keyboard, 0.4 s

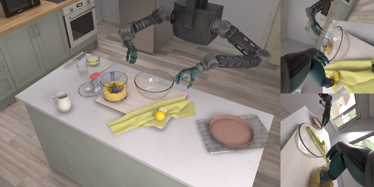R -87 962 1545, -20 91 -37, 58 -19 -79, 54, tips 15 12 124, 21 81 125, 4 82 126, -12 81 122. L 255 989 1296, -36 84 -41, 87 13 -48, 54, tips 14 -12 124, 24 -81 125, 6 -81 126, -10 -40 66. Base. Camera 1180, -1 63 77, 100 2 0

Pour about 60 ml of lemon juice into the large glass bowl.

R> a48 f6 w41 i3 e15 l7 L> d41 r6 s24 q6
